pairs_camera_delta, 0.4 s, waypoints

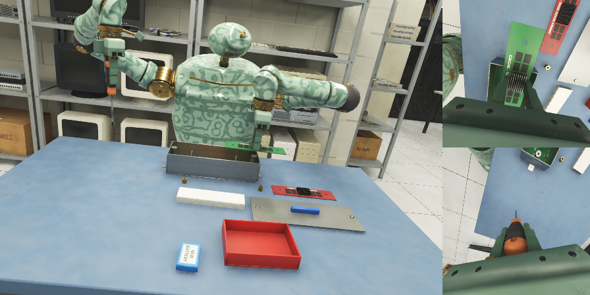R -337 -209 940, -11 93 36, 59 35 -73, 31. L 114 -10 1013, -13 92 37, 0 37 -93, 31. Base. Camera 463, 12 -92 -36

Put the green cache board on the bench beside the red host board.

R: position x=+0 y=+0 z=+0 rotation rx=+0.0 ry=+0.0 rz=+0.1 grip=-31 | L: position x=+143 y=+26 z=+5 rotation rx=+0.1 ry=+0.2 rz=-0.3 grip=-6 | base forward=+0 left=+0 turn_left=+0.0
